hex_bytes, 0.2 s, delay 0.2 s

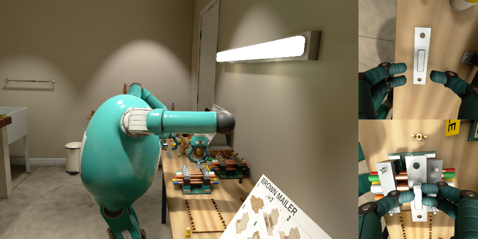R 114 480 1341, 0 100 -1, 99 0 11, 9, tips 0 -14 129, 12 12 130, -12 12 130. L -52 565 1824, -1 100 -1, 98 1 21, 36, tips 0 27 130, 12 -25 131, -12 -26 131. Base. Camera 607, 1 19 98, 100 -3 0

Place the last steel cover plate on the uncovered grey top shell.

800800800800800800FFF8008008008008008008008008008087FE80A800800800B7B800800800800800800800800800800800800
